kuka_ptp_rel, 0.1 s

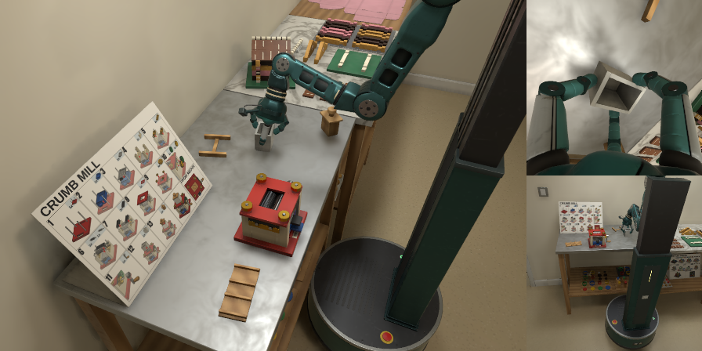R joints 1 10 99 30 -102 82, 481 23 920, 26 -18 -95, 16 -96 22, 59, tips 0 -37 152, 34 20 152, -32 19 152. Torso joints 798. Base. Camera 89 965 1700, 28 -67 -69, -92 -39 0

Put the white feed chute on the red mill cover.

GRIP(43.7)
